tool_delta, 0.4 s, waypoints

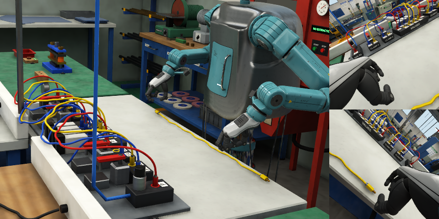R -1 587 2149, 0 100 0, -89 0 -46, 16, tips 17 25 107, 17 69 108, 7 44 74. L 247 552 1493, 0 94 34, 89 -16 43, 16, tips 17 -25 106, 17 -69 107, 6 -43 74. Base. Camera 633, 2 28 96, 100 -6 0

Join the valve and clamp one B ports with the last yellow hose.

R500500500500500500501t499500500i500500500m500500500 L400564463518464503499t500500500i500500500m500500500 B500500500
